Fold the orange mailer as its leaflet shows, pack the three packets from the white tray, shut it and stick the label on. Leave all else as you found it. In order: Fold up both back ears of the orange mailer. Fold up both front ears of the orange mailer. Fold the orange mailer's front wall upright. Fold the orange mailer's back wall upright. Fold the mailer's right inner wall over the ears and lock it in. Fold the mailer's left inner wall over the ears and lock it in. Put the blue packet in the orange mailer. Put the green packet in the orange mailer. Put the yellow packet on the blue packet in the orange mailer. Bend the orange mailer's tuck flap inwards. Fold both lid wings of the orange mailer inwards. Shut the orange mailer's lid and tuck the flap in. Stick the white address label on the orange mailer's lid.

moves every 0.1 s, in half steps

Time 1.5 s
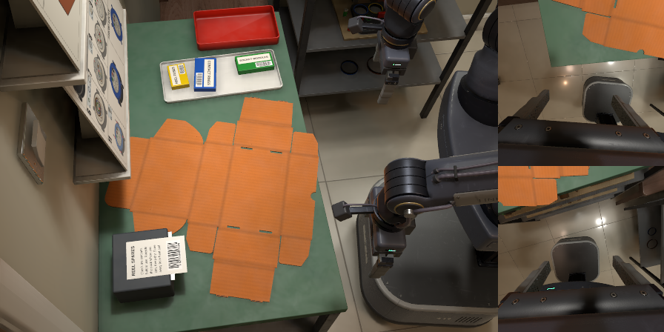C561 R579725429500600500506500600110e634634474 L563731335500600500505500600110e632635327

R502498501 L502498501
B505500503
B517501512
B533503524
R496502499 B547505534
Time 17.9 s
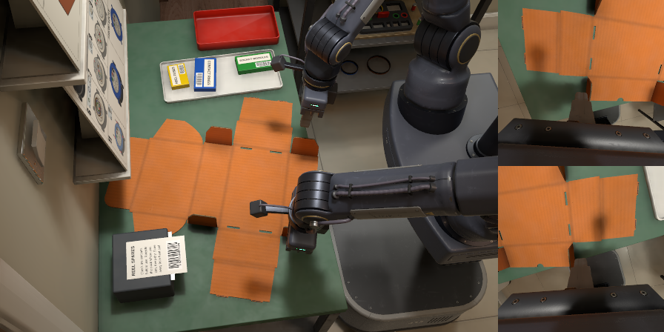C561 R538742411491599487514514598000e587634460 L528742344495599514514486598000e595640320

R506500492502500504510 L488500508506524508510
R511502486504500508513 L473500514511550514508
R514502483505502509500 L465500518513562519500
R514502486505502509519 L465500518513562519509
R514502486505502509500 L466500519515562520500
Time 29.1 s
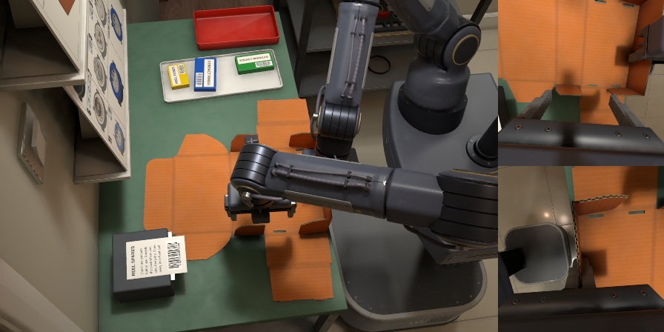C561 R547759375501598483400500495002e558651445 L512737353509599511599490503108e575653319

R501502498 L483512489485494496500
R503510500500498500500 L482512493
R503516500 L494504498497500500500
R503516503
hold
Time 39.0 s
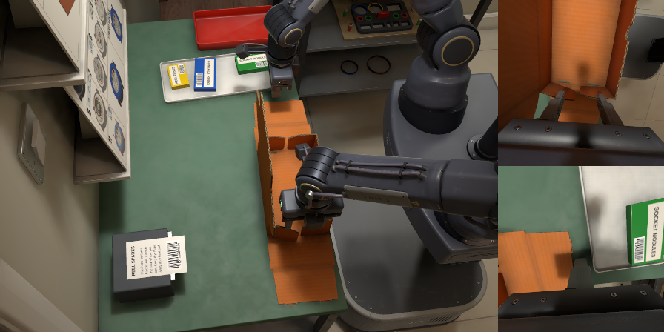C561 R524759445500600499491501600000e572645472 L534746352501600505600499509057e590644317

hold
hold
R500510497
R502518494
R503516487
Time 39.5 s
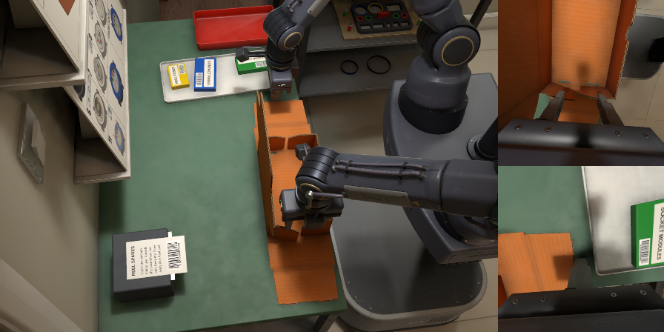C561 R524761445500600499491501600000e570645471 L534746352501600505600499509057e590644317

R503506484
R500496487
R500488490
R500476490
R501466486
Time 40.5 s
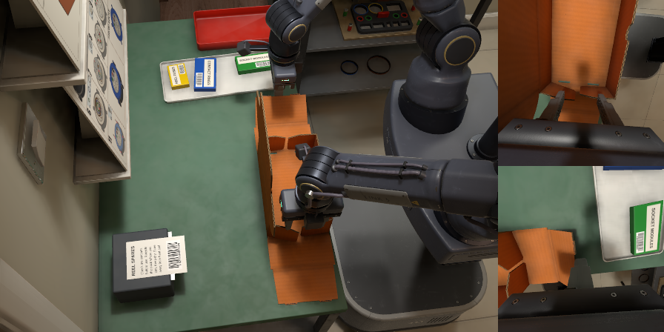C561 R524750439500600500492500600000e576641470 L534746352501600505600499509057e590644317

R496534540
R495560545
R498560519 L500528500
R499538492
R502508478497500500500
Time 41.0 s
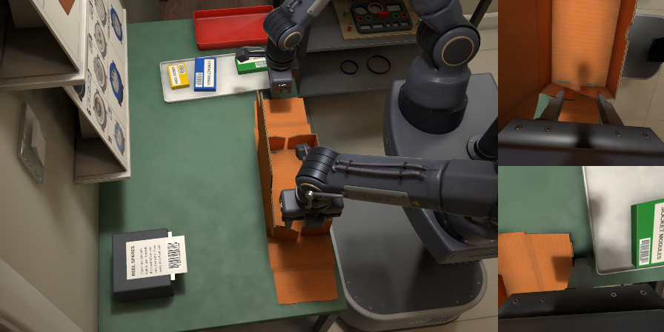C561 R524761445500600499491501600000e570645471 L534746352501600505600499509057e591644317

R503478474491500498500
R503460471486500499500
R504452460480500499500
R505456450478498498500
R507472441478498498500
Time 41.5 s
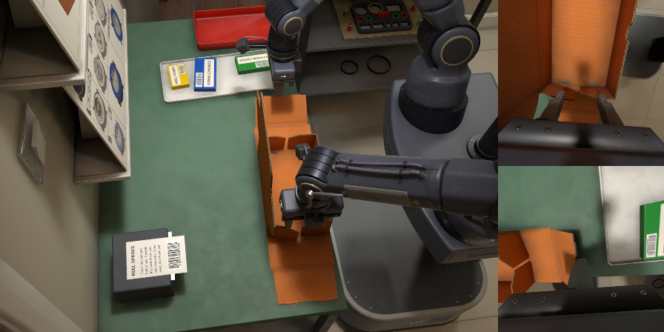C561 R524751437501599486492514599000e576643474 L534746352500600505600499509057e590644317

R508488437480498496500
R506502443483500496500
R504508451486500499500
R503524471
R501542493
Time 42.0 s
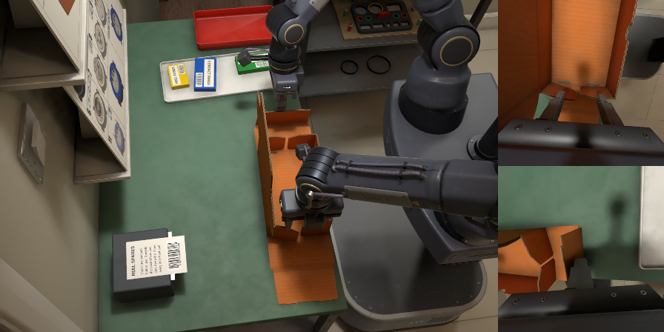C561 R525753426502597475491525596000e573644474 L534746352500600505600499509057e590644317

R499550507487500497500
R500544510473500496500
R499524507471500497500
R500500500478500498500
R500474490478500498500
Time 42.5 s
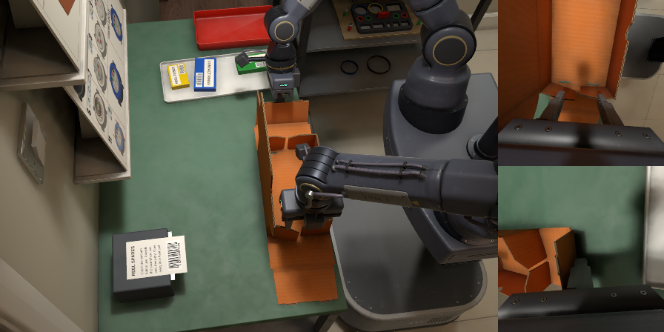C561 R525759428504591458492542590000e569651482 L534746352501600505600499509057e590644317

R501456483474500497500
R503444471476500498500
R504442457481500498500
R504448444486500499500e512494502
R505460437488500498500e501498496
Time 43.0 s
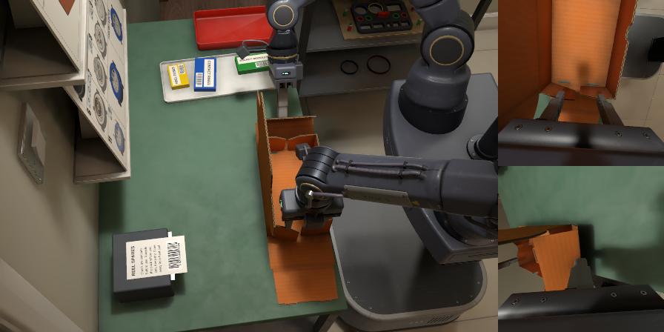C561 R526747420505583444493556582000e574650487 L534746352500600505600499509057e590644317

R507474431490500500500e489502491
R507488438490500500500
R501508496493500499500
R494524552494500498500
R494524555
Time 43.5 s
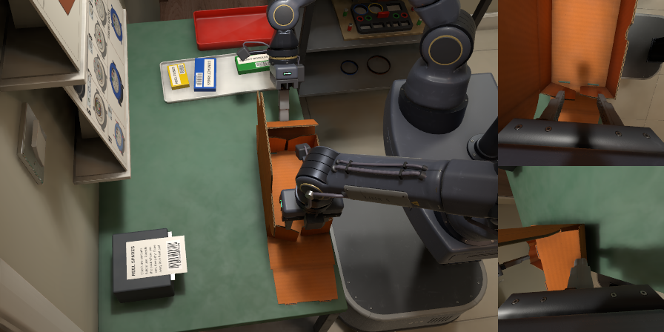C561 R526744416505578437494563578000e573652489 L534746352500600505600499509057e590644317

R498512524
hold
R500502500502500501500
hold
hold
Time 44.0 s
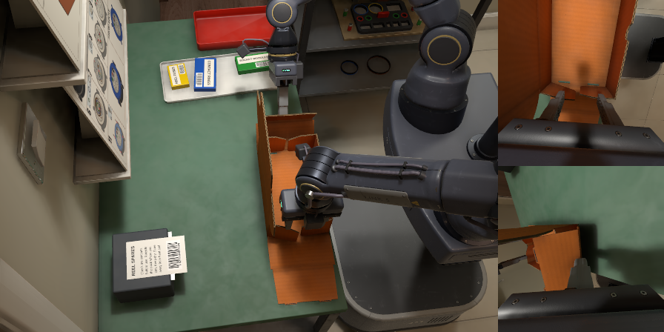C561 R526746419505578437494563577000e574652490 L534746352500600505600499509057e590644317

R494500529496500502522
R490500554492502504540
R490506531486508507540
R497512482482510509539
R499512448486512511500
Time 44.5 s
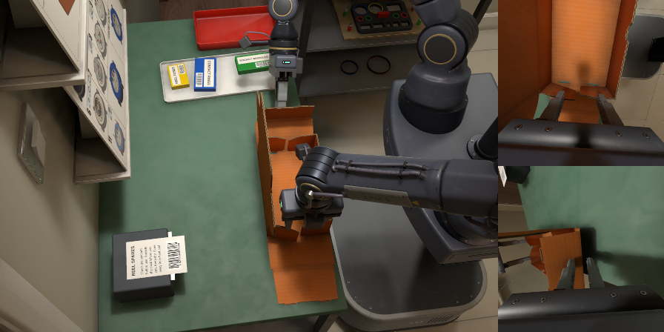C561 R525747422497571429494570571027e576655496 L534746352500600505600499509057e590644317

R498506442491516514513 L500528500500500500505
R498496442498518519500
R496492448505520522500 L502526501
R495490455515520523500 L502526501502500501500
R496490461521520522508
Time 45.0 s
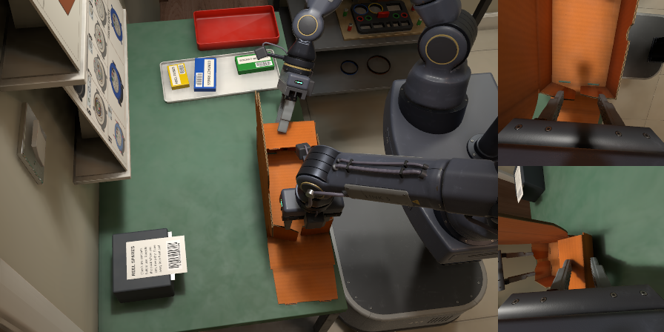C561 R524746409474571435493566575033e576653493 L534745352500600505600500509060e591644317

R498494462521518525500
R496500463523518526511
R496506471524514522500
R495506478526510519500e512456391
R496508486527506514500e515466399
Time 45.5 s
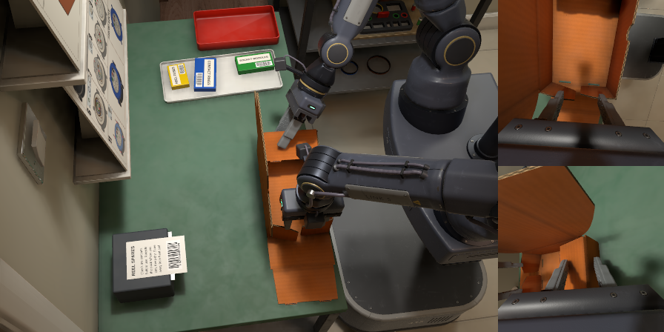C561 R523746402454575452492550586044e577641470 L534745352499600505600500509060e591644317

R498510490531506513496e520470393
R498516493535504511500e526476387
R499518494536502509500e531482380
R498522499541500507500e536492374
R497530503549500506500e531504368
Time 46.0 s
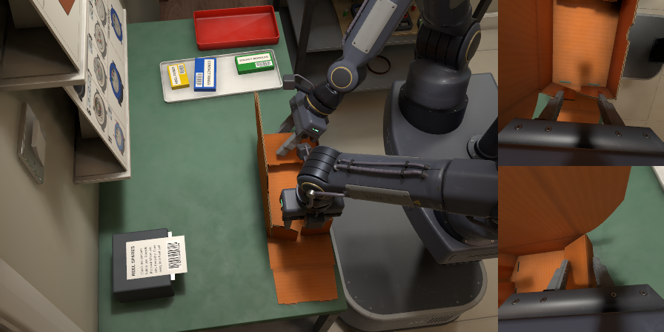C561 R523750401446582481491517598041e584635442 L534745352499600505600500509060e591643317

R499538504547500505487e521516380
R501538506527500502500e503520420
R500534503508500499492
R501522506501500498494
R502514504498498499490
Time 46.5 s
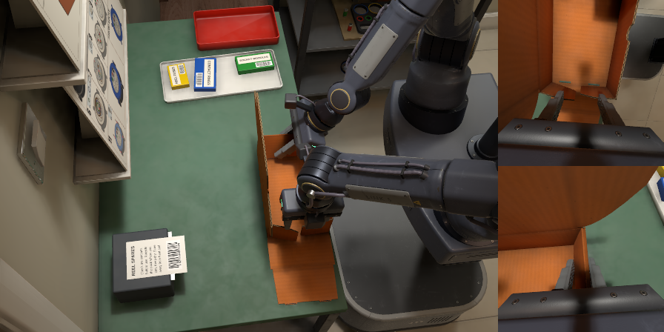C561 R523756403444583496492499600023e586638425 L534745352499600505600500509060e591644317

R501506508
R498500512500500497490
R500500510
R499500507500502500490
R499502507500500500491
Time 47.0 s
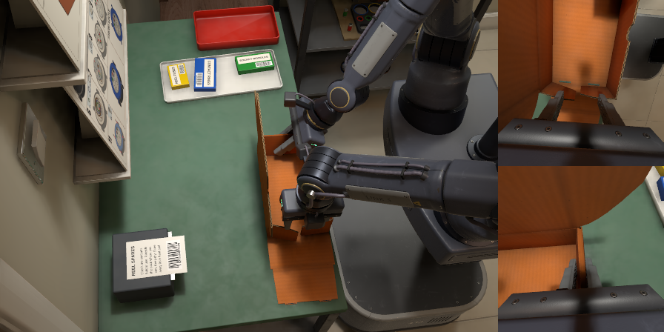C561 R522756404444583495491500600014e585638426 L534745352499600505600500509060e591644317

R500504503500500500493
R500510503
R500516500
R500520500
R500524500500500497496
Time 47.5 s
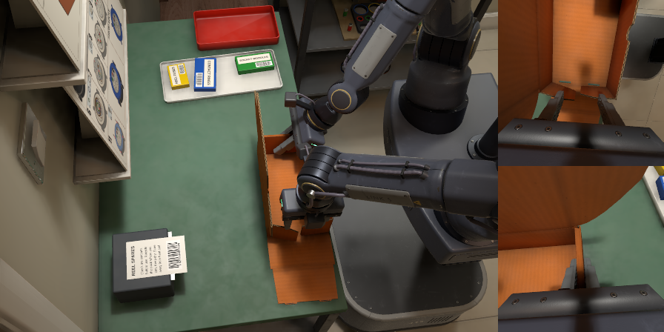C561 R522757405443582496492500600010e583638426 L534745352499600505600501509060e591644317

R500526500
R501528498500498497497
R500530497500498497497
R500530497
R500530497
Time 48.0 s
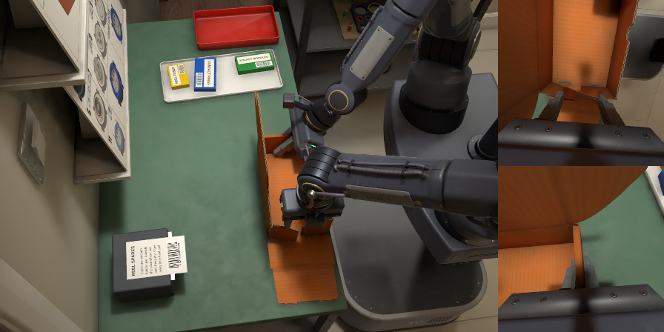C561 R523759405445584496492500600009e583639425 L534745352499600505600501509060e591644317

hold
R497530497500498503500
hold
hold
R498530499
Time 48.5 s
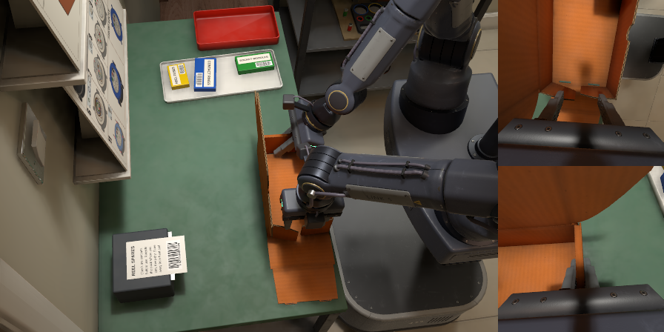C561 R523759405446584496490499600009e584639423 L534745352499600505600501509060e590644317

hold
hold
R498534499
R498536499
R496502499500500500500e500500500 L496502499500500500500
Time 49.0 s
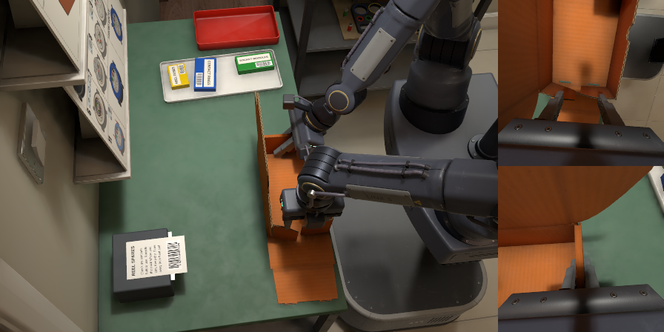C561 R523759405446584495490499599009e583639423 L534745352499600505600501509060e590644317

hold
hold
hold
hold
R497500500499500507506 L502504501500500500504
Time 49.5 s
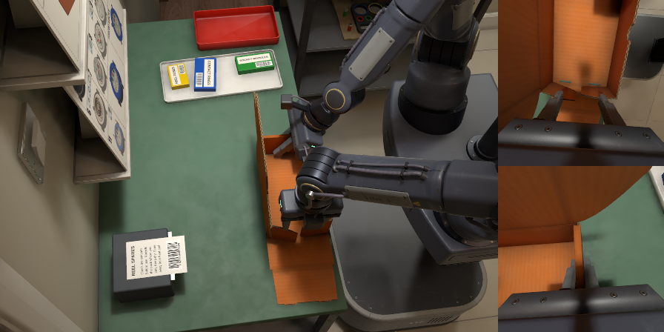C561 R522759405447585495491500600009e586639422 L533745352499600505600501509062e591644317

R494496501500500510500 L503504503
R494490501500500510500
R496488499
R498490499
R498490499 L503506503
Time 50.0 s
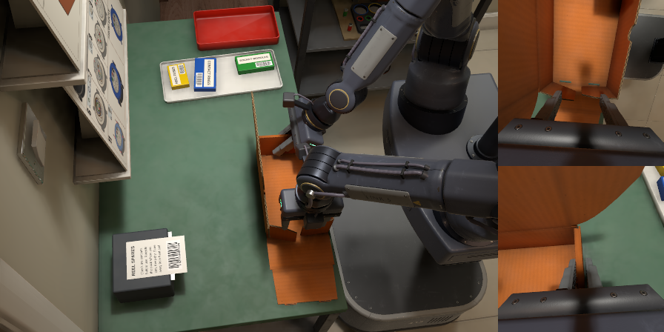C561 R522757405444583496491499600015e585638424 L533745352499600505600501509066e591643317

hold
hold
hold
R502500501499500502491
hold
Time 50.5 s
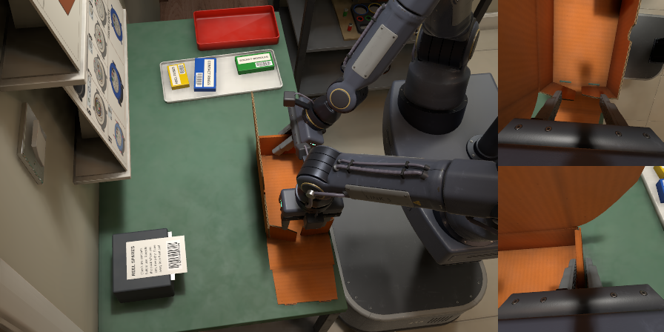C561 R522756404443582495491500600015e585638425 L533745352499600505600501509066e591643317

hold
hold
hold
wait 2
R502506501 L503508503
R503514500 L503510503
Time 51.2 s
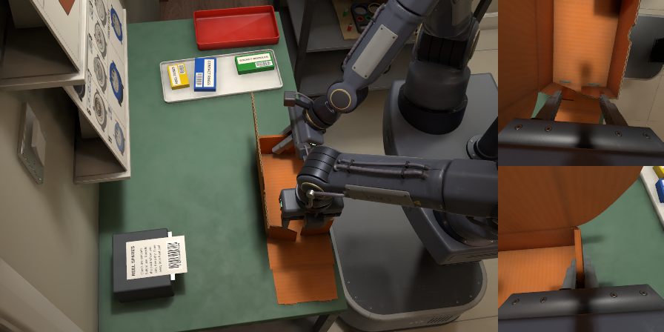C561 R522756404443582495491500600008e585638425 L533745352499600505600501509066e591643317

R503520500 L503512503
R503524500 L503514503
R503526500
R503528500
R502530501
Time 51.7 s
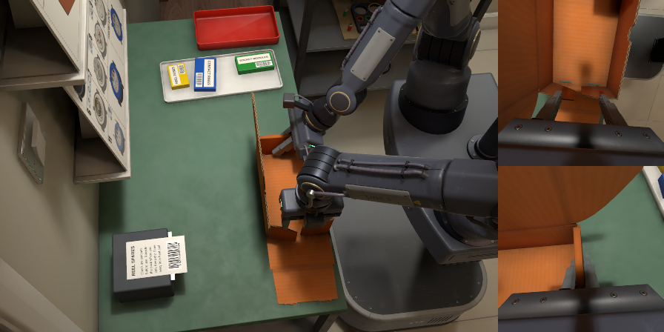C561 R522758405444583495492500600009e583639425 L533745352499600505600501509066e591643317

R500528500502498501504
R499528502
R497530500 L502514501
R499530502
R499530502
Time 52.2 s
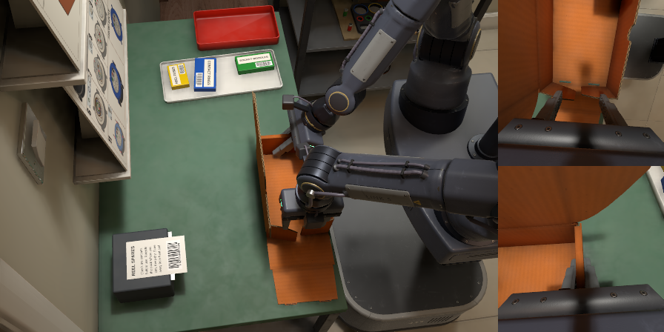C561 R522759404445583495489499599010e583639423 L533745352499600505600501509065e591644317

hold
hold
hold
hold
hold
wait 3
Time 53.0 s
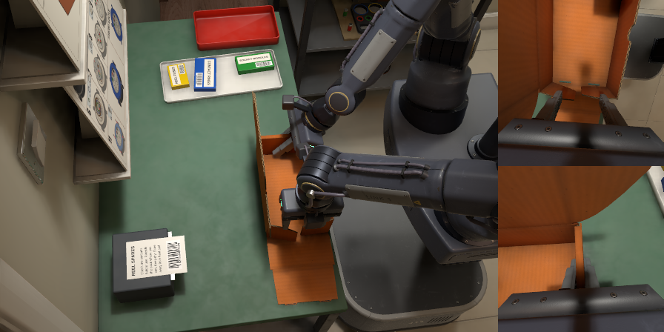C561 R522759404445583495489499599010e583640423 L534745352499600505600501509065e591644317

R499524502 L502486501500500500495
R499518502 L501464498500496500483
R499512502 L495464481502474501500
R496508502 L490482461502450501470
R484506507 L487498446503436500500
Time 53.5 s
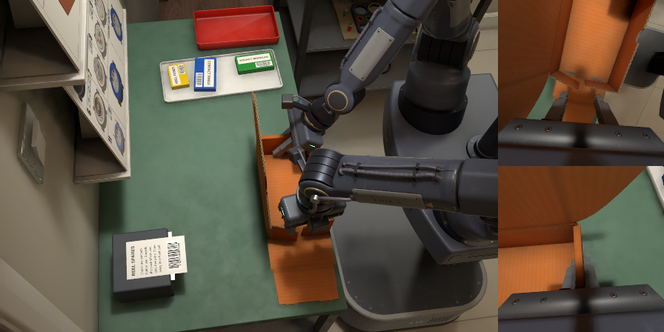C561 R522759404446584494490500600009e584639424 L532740346498600505595500532039e595642317

R470506514 L487500446504434501478
R451506522501498508500 L489502447503432503500
R446506528 L488502451502434501492
R443506528 L485504452500434500500
R450506526502498507500 L484508453500434497494
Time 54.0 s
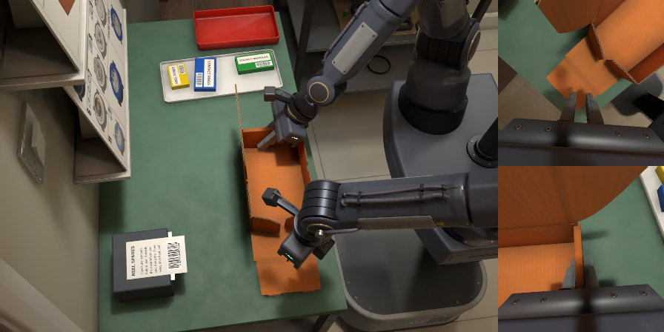C561 R512759409446584493490501599009e579641426 L529741333494600505561500579011e598641316

R462508518 L484510456499434494500
R476508514 L483512460498432493497
R486508507 L484514463496434492500
L484518463496436492495
R495510503 L485534467497444495500
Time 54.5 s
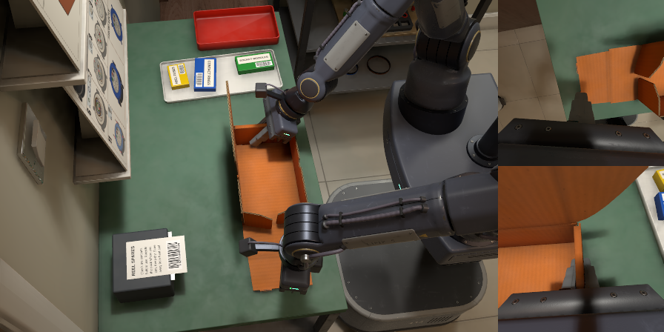C561 R509759411446584493489501599009e577642426 L524745322499600501506499600000e591643318

R496512502 L487552474498452496500
R496514502 L493556486500472497500
R496516502 L498550496
L502546501
L502542501
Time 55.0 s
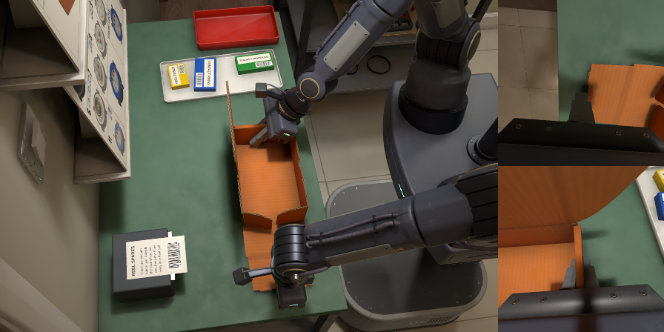C561 R509759411446584493489501599009e577642426 L523758320500600501490499599000e583648318

L500526500
hold
L500500503
hold
hold
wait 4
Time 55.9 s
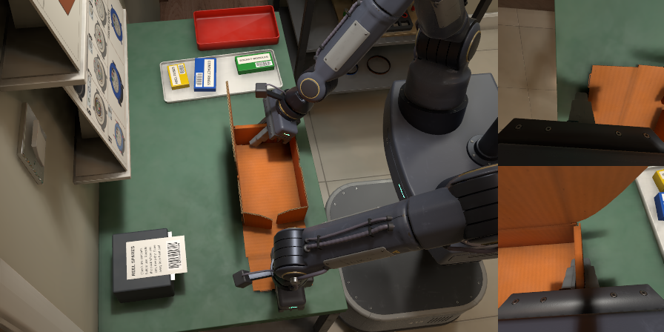C561 R509759411446584493489501599009e577642427 L523760320500600501490499599000e581650317

L489480532504500511500
L478464565509498523500
L472468591513498529500
L474488598513498526500
L473500602513498526500
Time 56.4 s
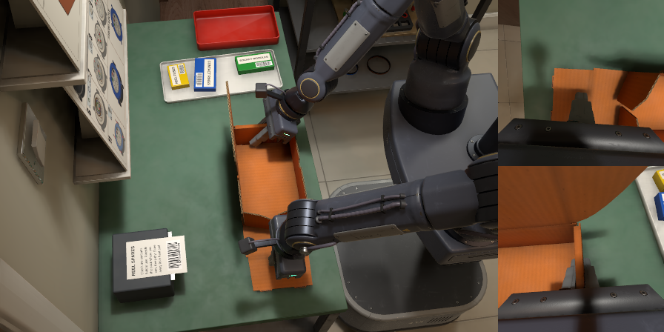C561 R509759411446584493489501599009e577642427 L518755338481598509489489599000e585646320

L476502602511498524500
L482500589509498515500
L488500575
L493500556502500501500
L496500543
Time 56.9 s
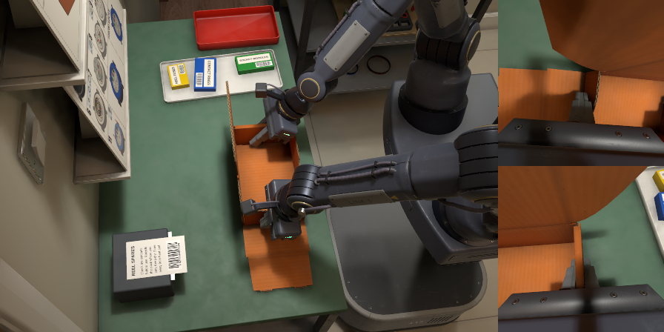C561 R509759411446584493489501599009e577642427 L514756358472595514490483598000e582645329

L498498524
L499500507
L503500484
L505500463
L507498444
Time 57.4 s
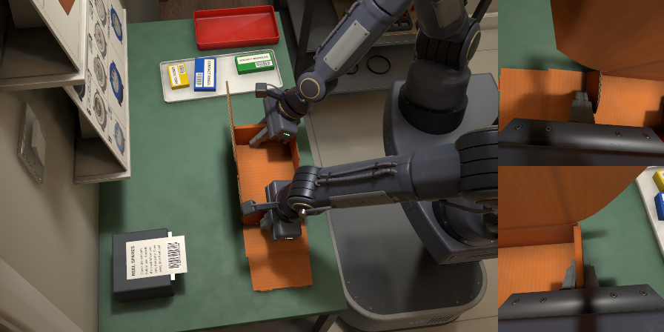C561 R509759411446584493489501599009e577642427 L515756354472595514490483598000e582645328

L508500439
L506500461
hold
hold
hold
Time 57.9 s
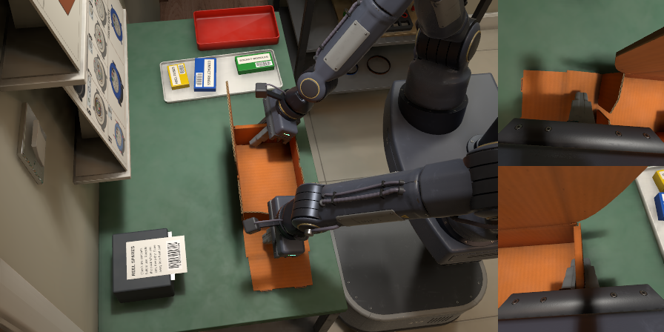C561 R509759411446584493489501599009e577642427 L515756348472595514490483598000e585645323

L510500462493502489500
L521498421488502477500
L525498397484502472500
L527500401486502470500
L524512414487502474500
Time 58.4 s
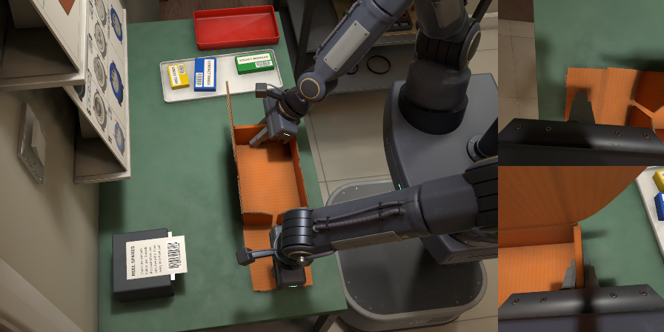C561 R509759411446584493489501599009e577642427 L520756327492600504490495599000e585646319

L520522426488502477500
L513524456
L504516485
L500516503
L499516507e490510497
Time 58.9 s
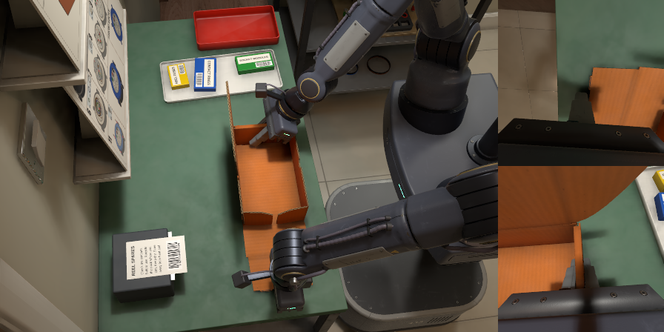C561 R509759411446584493489501599009e577642427 L522761319499600500490500600000e581650318

L499510514e493506499
L499502517e495502503
L499496517e498500506
L498490512500500500500e503498503
L499476514
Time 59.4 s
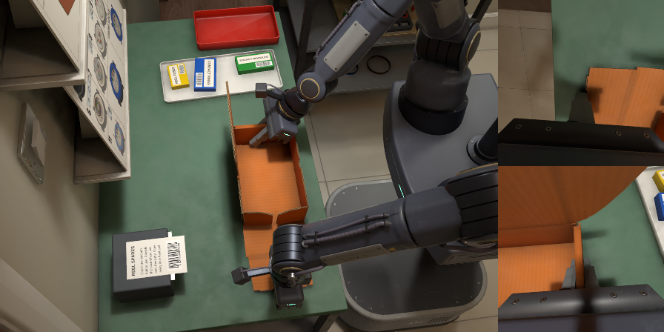C561 R509759411446584493489501599009e577642427 L522761321500600499490501599000e580650318

L499466517
L498458522
L497458526
L496460533
L496468530
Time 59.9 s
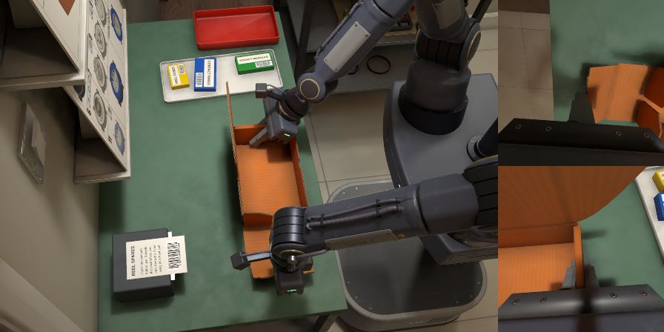C561 R509759411445584494489500599009e577642426 L522751325500600499490501599000e584646320

L501498496
L504532457
L504558457
L501560483
L500538510503500500500
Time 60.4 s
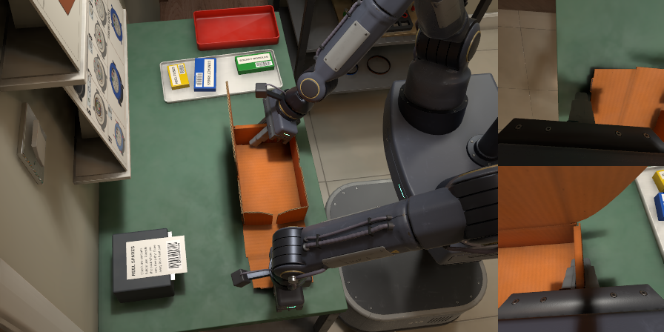C561 R509759411445584493489501599009e577642427 L522760319500600500490500600000e581650317

L498508522504500501500
L498476527509500502500
L499458530512500502500
L497450539519500502500
L495454547522500502500
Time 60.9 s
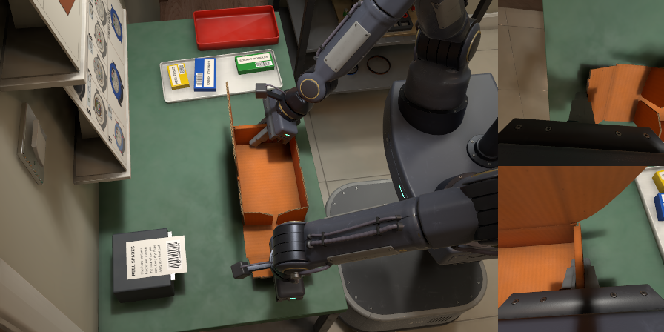C561 R509759411445584494489500599009e577642426 L521753326498599510490489599000e584648316

L494470555522500502500
L495484560519500502500
L494498557516500503500
L494506552514500501500
L497524529
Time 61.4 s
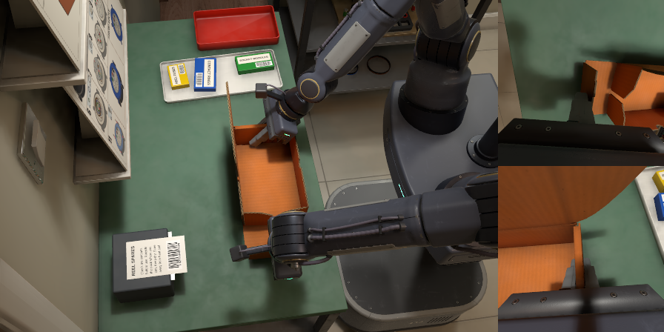C561 R509759411445584494489500599009e577642426 L520751337497597524490476597000e585648315

L499542507
L502550494514500501500
L502544494526500503500
L501524496527500504500
L499502504522500502500
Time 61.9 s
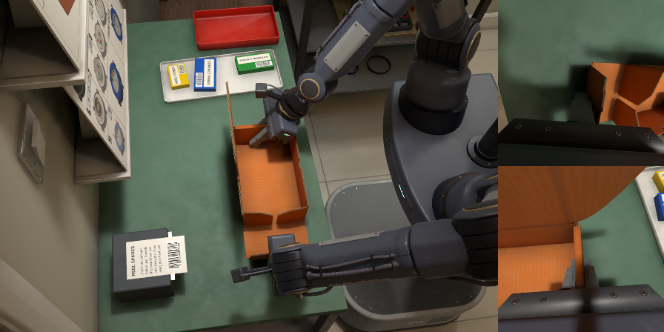C561 R509759411445584494489500599009e577642426 L520760337496592539491461591000e582655308

L500474510522500502500
L499454517526500503500
L497446532523500503500
L496444543519500502500
L494450557514502501500
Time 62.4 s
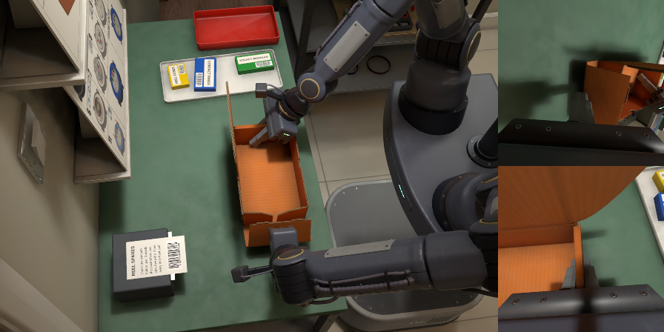C561 R509759411445584494489500599009e577642426 L520749343494583555491445583000e586655303

L492458566512502502500
L492472573512500502500
L493488562509500502500
L501508506507500501500
L506522448506500499500
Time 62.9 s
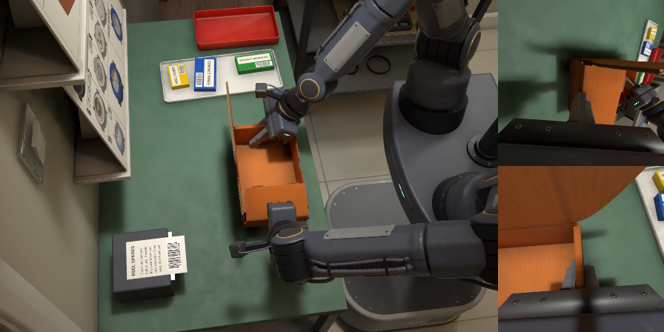C561 R509759411445584494489500599009e577642426 L519744351493578562492438578000e586654305

L508524442
hold
hold
L500502503
hold
L501502496499500502522
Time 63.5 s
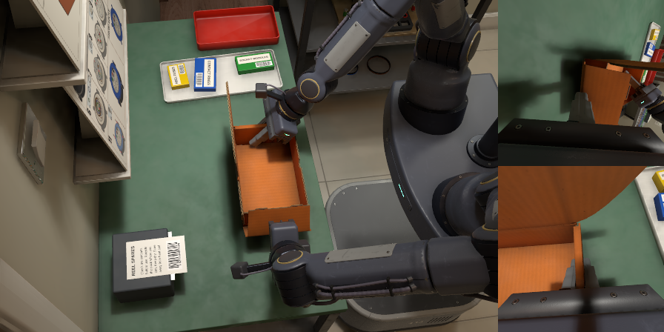C561 R509759411445584494489500599009e577642426 L519746346494578563492437577000e587656302

L504498470502498504500
L505494447506494508540
L500500472512492510540
L493512518514490511539
L489514551511488514500
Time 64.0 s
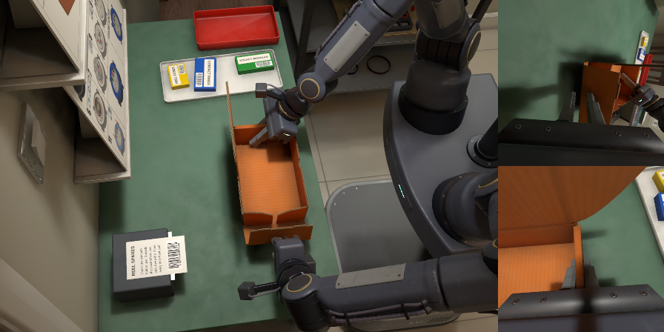C561 R509759411445584494489500599009e577642426 L519747341485572568493431572026e590658297

L486504558505484517507
L486494555498482519500
L487490551489480520500
L487490544482480519500
L487490538475480518509
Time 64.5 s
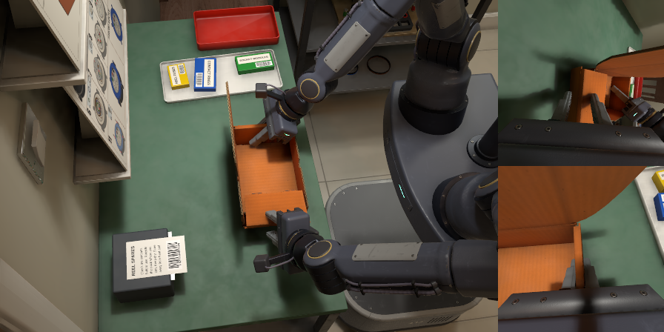C561 R509759411445583494489500599009e577642426 L517746353466569563493431572034e594654299

L487494535472480518500
L488500537471482520511
L492506529470486517500
L492508522469490513500
L493508518468492510497
